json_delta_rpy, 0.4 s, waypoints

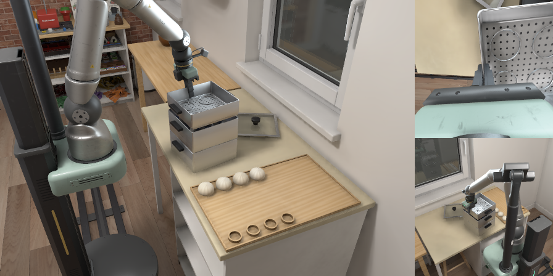R 443 119 228, 16 2 -99, 16 -99 0, 3. Base. Camera 52 -1066 837, 30 78 -55, 93 -37 -1

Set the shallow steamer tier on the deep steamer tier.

{"arm": {"position": {"x": -1.0, "y": 0.4, "z": -9.3}, "rotation": {"roll": -1.1, "pitch": 1.0, "yaw": 0.0}, "grip": 0.00}}
